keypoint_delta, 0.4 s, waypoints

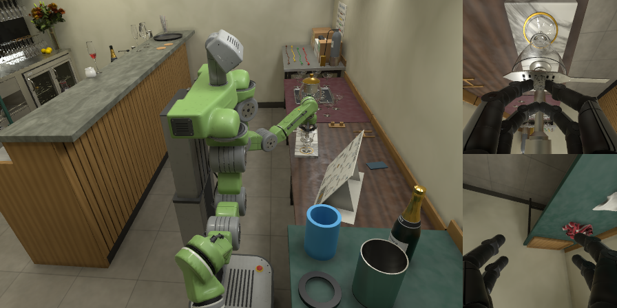R -50 650 204, 18 71 -68, 97 0 25, 99, tips 19 -58 147, 18 58 147, -18 58 147, -18 -58 147. L 395 843 1593, 15 80 58, -97 1 24, 11, tips 18 12 147, 18 -15 147, -18 -6 146, -18 6 146. Base. Camera 1022, -4 53 85, 100 7 0

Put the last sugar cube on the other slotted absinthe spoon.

R499501500497499498506499500t500500500i500500500m500500500r500500500 L501500500486501503510500498t500507500i500492500m500491500r500509500 B500500500
